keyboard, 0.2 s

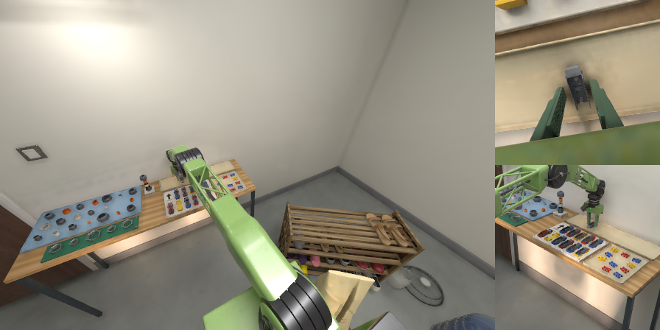R -539 918 1005, 0 100 0, -86 0 -52, 42. Base. Camera 930, 0 61 79, 100 0 0

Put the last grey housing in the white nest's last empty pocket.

> a1 f3 w1 x21
